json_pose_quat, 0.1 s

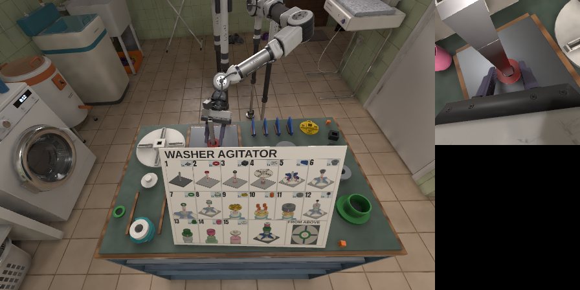R 839 -361 38, 63 -31 -71, -44 -90 0, 45. Base. Camera 1329 -403 627, -62 7 -78, 19 98 -7
{"arm": {"position": [0.839, -0.361, 0.038], "rotation": [0.085, 0.901, -0.209, 0.371], "gripper": 0.045}, "base": [0.000, 0.000, 0.000]}

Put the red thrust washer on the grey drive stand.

{"arm": {"gripper": 0.061}}
